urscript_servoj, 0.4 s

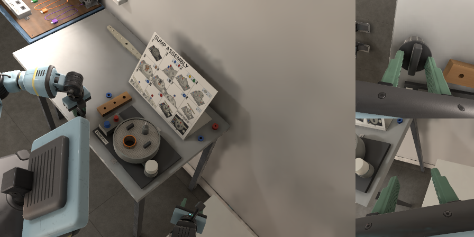R joints 109 76 -61 116 -94 58 12, 562 -325 1038, 67 37 -64, 49 -87 1, 52. L joints 120 60 -85 104 -90 95 134, 508 338 904, 0 1 -100, 100 1 0, 36. Torso joints 355. Base. Camera 143 -494 2271, 43 33 -84, 74 -66 12
servoj([1.9064, 1.3281, -1.0680, 2.0262, -1.6488, 1.0117, 0.2062]) # right
rq_move(135) # right
servoj([2.0991, 1.0493, -1.4816, 1.8130, -1.5655, 1.6559, 2.3417]) # left
rq_move(173) # left
set_torso([0.355])
set_base([0.000, 0.000, 0.0000])

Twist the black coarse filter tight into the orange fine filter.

servoj([2.0972, 1.0546, -1.4797, 1.8185, -1.5667, 1.6498, 2.3474]) # left
rq_move(255) # left
